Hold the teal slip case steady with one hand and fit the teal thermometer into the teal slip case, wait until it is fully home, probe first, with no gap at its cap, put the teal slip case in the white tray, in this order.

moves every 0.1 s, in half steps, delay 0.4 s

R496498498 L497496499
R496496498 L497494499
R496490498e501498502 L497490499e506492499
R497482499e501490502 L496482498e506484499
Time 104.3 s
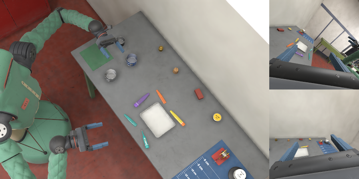C568 R481876342596507528528460413110e406964244 L491925472559507420430456444110e385995586

R497474499e499482503 L496474498e504474500
R496468498e499476503 L496466498e504468500
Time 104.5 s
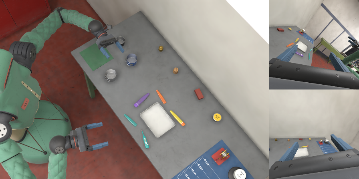C568 R481877342596507528528460413110e405964244 L491925472559507420430456444110e385995586

R496460498e499470503 L497460499e506462499
R496452498e502462503 L497452499e509456499
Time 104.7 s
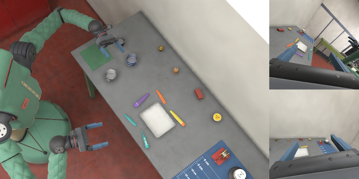C568 R481875342596507528528460413110e406963244 L491924472559507420430456444110e385995586

R496448498e506458503 L497446499e510450501
R496446498e506458503 L496446498e513450502
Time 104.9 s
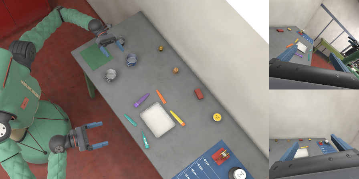C568 R481873342596507528528460413110e406961244 L491921472559507420430456444110e385992586

R497456499e502464503 L498456497e507458500
R499456498e501464502 L499456498e506458499
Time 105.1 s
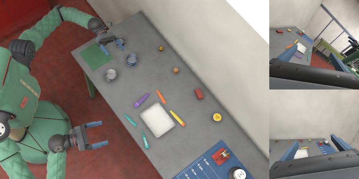C568 R481868342596507528528460413110e406957244 L491916472559507420430456444110e385988586

R496456498e499466503 L497456499e506458499
R496454498e501464502 L497452499e506456499
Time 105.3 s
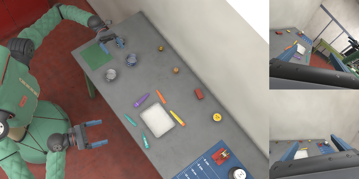C568 R481864342596507528528460413110e406952245 L491912472559507420430456444110e386983586

R496454498e501464502 L496454498e506456499
R496456498e499464503 L496456498e504456500
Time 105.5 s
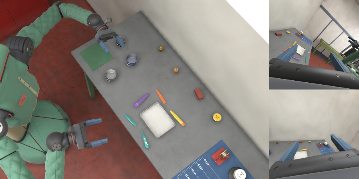C568 R481859342596507528528460413110e407947245 L491907472559507420430456444110e386978587

R496456498e501464502 L496456498e504456500
R496456498e501464502 L497454499e506456499
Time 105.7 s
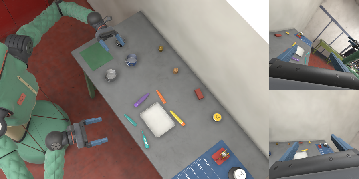C568 R481854342596507528528460413110e407943245 L491902472559507420430456444110e386974587

R496456498e501464502 L497454499e506458499
R496458498e499466503 L496458498e505460497
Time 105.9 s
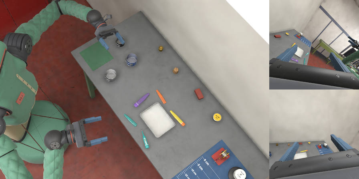C568 R481849342596507528528460413110e407938245 L491897472559507420430456444110e386970586

R496454498e502462503 L496454498e506454499
R496454498e501462502 L496454498e506454499
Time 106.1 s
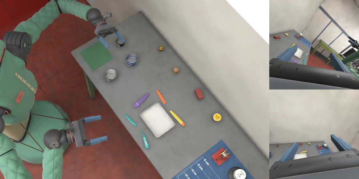C568 R481845342596507528528460413110e406934245 L491893472559507420430456444110e386965587

R496456498e501464502 L497454499e506456499
R497454499e502464503 L497454499e506456499
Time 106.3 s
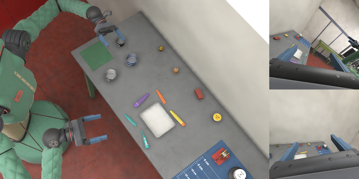C568 R481841342596507528528460413110e406930245 L491889472559507420430456444110e386961587

R497452499e502462503 L497452499e506454499
R496454498e501462502 L496452498e506454499
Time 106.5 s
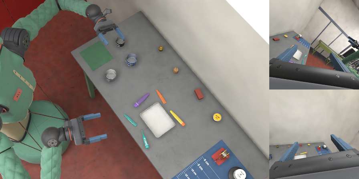C568 R481837342596507528528460413110e406925245 L491885472559507420430456444110e386956586

R496452498e501460502 L496450498e509452499
R496454498e501462502 L496452498e506454499
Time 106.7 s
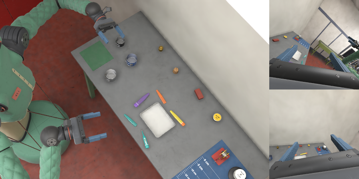C568 R481832342596507528528460413110e406921245 L491880472559507420430456444110e386952586

R496454498e499462503 L496454498e506454499
R496452498e499462503 L496454498e506454499
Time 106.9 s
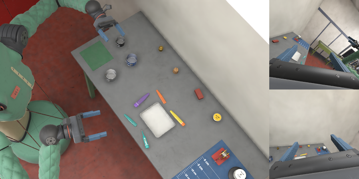C568 R481828342596507528528460413110e407916245 L491876472559507420430456444110e386947586

R496452498e502460503 L496452498e509454499
R496452498e502462503 L497450499e509454499
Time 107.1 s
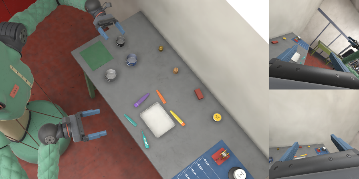C568 R481822342596507528528460413110e407911245 L491870472559507420430456444110e386943586

R496456498e499464503 L497454499e506456499
R496450498e501460502 L496452498e506452499
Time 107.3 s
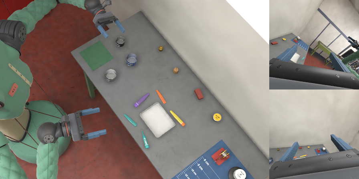C568 R481818342596507528528460413110e406906245 L491866472559507420430456444110e386938586

R496454498e499462503 L495454499e506454499
R495454496e501462502 L495452499e507454500
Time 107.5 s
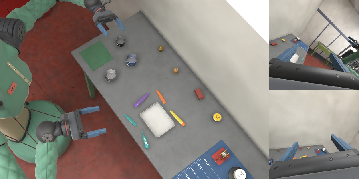C568 R481813342596507528528460413110e407901245 L491861472559507420430456444110e386933586

R496456498e501466502 L496456498e509456499
R496456498e502466503 L496454498e509456499
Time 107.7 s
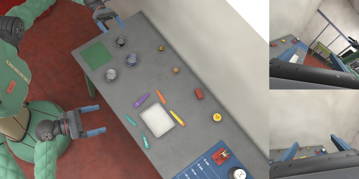C568 R481808342596507528528460413110e406897245 L491856472559507420430456444110e386928586

R496458498e499468503 L497458499e508458498
R496462498e497470502 L496462498e505462497
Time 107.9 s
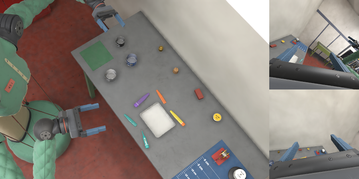C568 R481804342596507528528460413110e406892245 L491852472559507420430456444110e386924586

R496468498e494474501 L496468498e501466495
R496480498e497486502 L496478498e502476496
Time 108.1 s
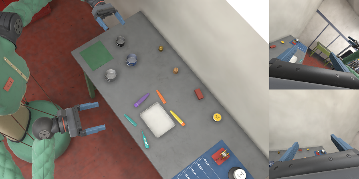C568 R481799342596507528528460413110e406888244 L491847472559507420430456444110e386919587

R495486496e499494503 L496484498
L496492498
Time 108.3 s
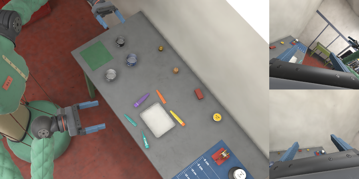C568 R481795342596507528528460413110e406884245 L491843472559507420430456444110e386915586

hold
hold
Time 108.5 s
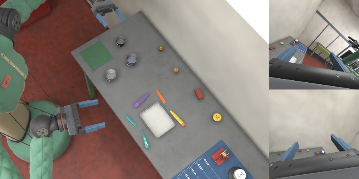C568 R481792342596507528528460413110e406880244 L491841472559507420430456444110e385912586

hold
hold
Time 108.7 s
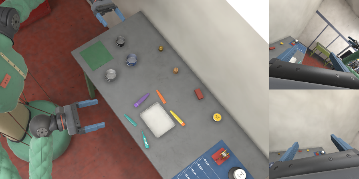C568 R481792342596507528528460413110e405879244 L491840472559507420430456444110e385910586

R502514499498496501500 L497508490503500501500
R509538499496492505494 L501526481505500501494
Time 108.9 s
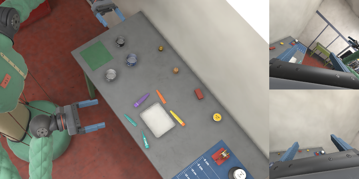C568 R481792342596507528528460413110e405879244 L491840472559507420430456444110e385910586

R518568499493488508500 L504548467511502503500
R523592500491484512496 L508564458515502505489
R527604503489480513500 L511572455517502506500
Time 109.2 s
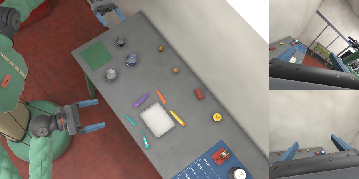C568 R482792342596507528528460413110e405879244 L491840472559507420430456444110e385910586

R527604503489480513495 L511574455517502506496
R527602503489480513500 L509576456517502506500
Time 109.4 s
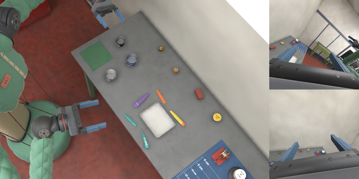C568 R483795342595509530531459414104e403881244 L491843470559509420430457443110e385910586

R526604506487480514496 L508576454517502506496
R525602504486480512500 L507574457516502504500
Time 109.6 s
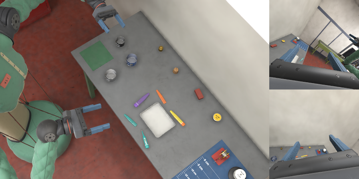C568 R485805342593514535537458417100e398886242 L492850466558514420430458442099e386909586

R527606503488480511496 L509576456516502504495
R527606503489480513500 L509576456516502507500
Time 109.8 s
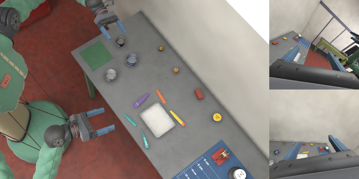C568 R488813343590519539544457421095e393890241 L494856463558519420430460440095e388908586

R527606503487480514495 L509576456516502507496
R525604504487480514500 L509574456517500506500
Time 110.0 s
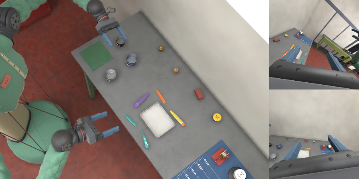C568 R492827343585526546553456428091e388893240 L495866457556526422431463438091e391909584

R525604504489482513496 L509576456517500506495
R524602502489482513500 L508574458517502506500
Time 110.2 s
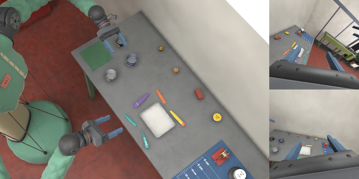C568 R494836344581531550558455432087e385895239 L496872453556530423431465437086e394912582

R524604502487480514496 L508574458517502506496
R525602504487480514500 L508572458517502506500
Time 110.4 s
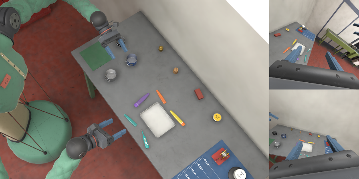C568 R498847344576537554565456439082e383897239 L497881448554536424431467435082e397915579

R525606504487480514495 L510576457516502507496
R525604504489480513500 L510574457515502505500e536530454
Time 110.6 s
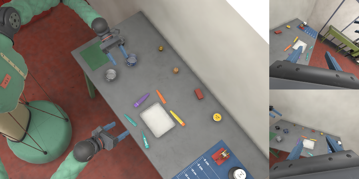C568 R502862345568544558573457447078e382899240 L499891442553543427432470433077e400919574

R524604502487480514496 L508578458517502506495
R524600502488482511500 L508574458517502506500
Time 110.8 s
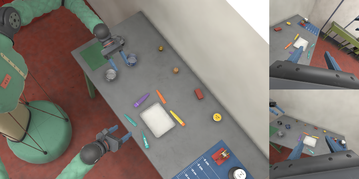C568 R504873345562550561579459454074e382901241 L500899438551549429432473432073e403922570

R524600502488482511496 L508574458517502506496
R524606502487480514500 L508574458516502504500
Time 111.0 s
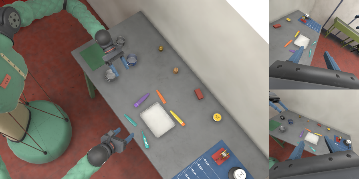C568 R507881345556554563583460460069e384903243 L501905435550553431432475431069e406925566

R526600501487480514495 L509572460516500504496
R524600502486482512500 L509572460516500507500
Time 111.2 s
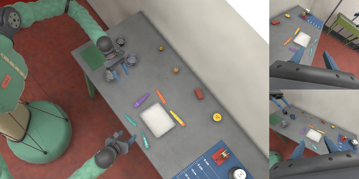C568 R511896345547561564588464470065e386906245 L503916429548559435432478430064e409928562

R525602504486482512496 L508574458516502507496
R527600503487482514500 L510574457517502506500
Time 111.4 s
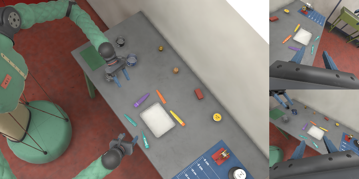C568 R513907345539565565592467477061e388908248 L504924424546564439432481429060e412931556

R531598501487480514496 L510572457516502504496
R532598500486480512500 L510570457516502504500
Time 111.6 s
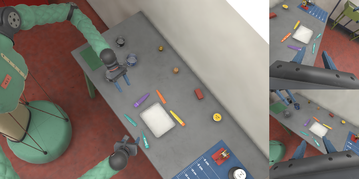C568 R517918345531570565595471486056e392910251 L505932420545568442432484429056e414934551

R533596502488482511497 L510570457517502506500
R538594501486482512500 L510570457517502506500
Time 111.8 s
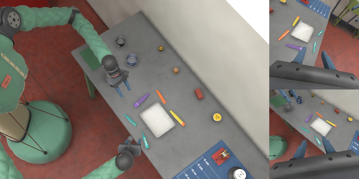C568 R519929346523574563597475494052e396912254 L506940415543573446432487428052e417937546

R544594500486480512500 L511570455515500505495
R551586501486480512500 L511570455515500505500
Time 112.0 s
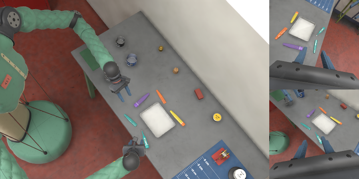C568 R523940346514578561598480502048e401913259 L508949410541577450431490428048e419940540

R552582502488482511497 L509566456515502505500
R543562503489486509500 L508550466514502504500
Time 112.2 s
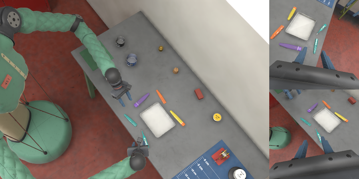C568 R526948345508580560598484508045e406914264 L509954407539579454431492428048e422942534

R527540503492490507500 L503532477509502504500
R512516500 L498512489
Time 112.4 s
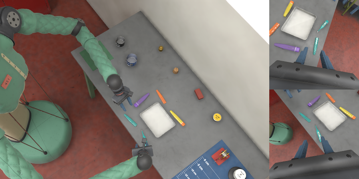C568 R531961345498583556598490517045e413915270 L510964401537584460431496428043e424943528

R502502499497500499500
L498496501
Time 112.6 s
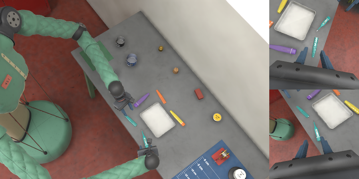C568 R537970345491585552597496524042e421914278 L512972396535587464430498428043e427945522

hold
R499496503 L500498500
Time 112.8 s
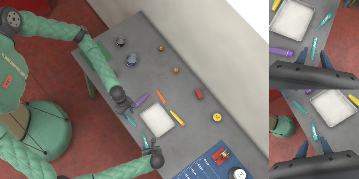C568 R541976345486586550596499528042e426913284 L512976393533588467430500429043e428945518

hold
R499496503 L498496501
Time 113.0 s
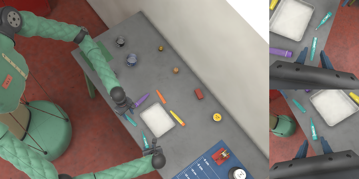C568 R541976345485586549596500529042e427913285 L512976393533589467430500429043e428946518

R498494504
hold
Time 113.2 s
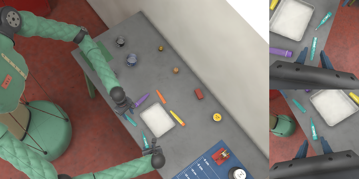C568 R541976345486586549596500528042e427913285 L512976393533589467430500429043e428946517

hold
hold
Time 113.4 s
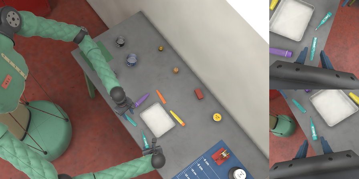C568 R541976345486586549596500528042e427913285 L512976393533589467430500429043e428946517

hold
R499508505 L502508499502498499500
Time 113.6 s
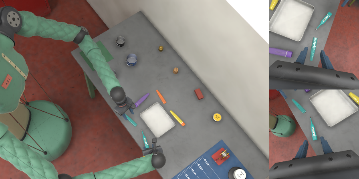C568 R541976346486586549596500528042e427913285 L512976393533589467430500429043e428946517

R496522509500498500500 L506520494
R493538516 L509536488500498500500
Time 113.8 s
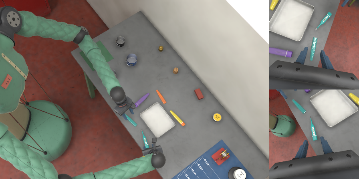C568 R541976346486586549596500528042e427913285 L512976393533589467430500429043e428946517

R493548516498498501500 L513548486
R493546516 L512546489499498498500
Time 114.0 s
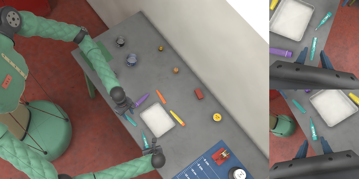C568 R541976346486586549596500528042e427913285 L512976393533589467430500429043e428946517

R495534512 L508534493
R495522507 L501520497
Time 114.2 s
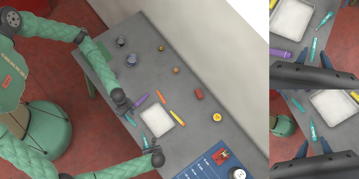C568 R541979347485586549596500529042e427914286 L513979392534589468431500428043e428946516

R495510503 L499510498
hold
